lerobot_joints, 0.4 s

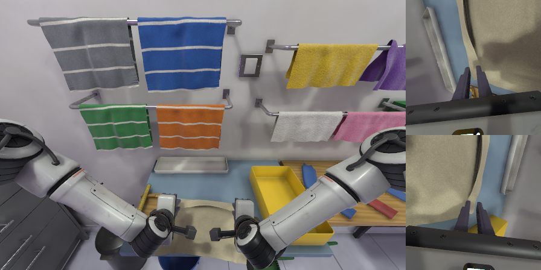R joints 94 19 -137 117 -158 74 44, 499 -126 35, 74 -5 -67, 67 -5 74, 17. L joints 96 18 -140 114 -161 65 40, 516 100 36, 73 -6 -68, -67 6 -74, 16. Torso joints 387. Base. Head 0 32. Camera 159 -1 578, 85 0 -53, 0 -100 0
{"right_j1.pos": 93.6, "right_j2.pos": 18.7, "right_j3.pos": -137.3, "right_j4.pos": 117.0, "right_j5.pos": -158.1, "right_j6.pos": 74.2, "right_j7.pos": 43.5, "right_grip.pos": 13, "left_j1.pos": 96.3, "left_j2.pos": 17.6, "left_j3.pos": -139.7, "left_j4.pos": 114.4, "left_j5.pos": -161.4, "left_j6.pos": 64.9, "left_j7.pos": 39.8, "left_grip.pos": 12, "t1.pos": 387.0, "forward.pos": 0.0, "left.pos": 0.0, "turn_left.pos": 0.0, "pan.pos": -0.1, "tilt.pos": 31.9}

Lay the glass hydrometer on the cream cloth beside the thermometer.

{"right_j1.pos": 97.6, "right_j2.pos": 23.5, "right_j3.pos": -131.5, "right_j4.pos": 120.0, "right_j5.pos": -145.4, "right_j6.pos": 69.2, "right_j7.pos": 33.5, "right_grip.pos": 23, "left_j1.pos": 98.3, "left_j2.pos": 23.7, "left_j3.pos": -132.0, "left_j4.pos": 117.6, "left_j5.pos": -148.2, "left_j6.pos": 61.9, "left_j7.pos": 26.4, "left_grip.pos": 23, "t1.pos": 387.1, "forward.pos": 0.0, "left.pos": 0.0, "turn_left.pos": 0.0, "pan.pos": 0.0, "tilt.pos": 31.9}
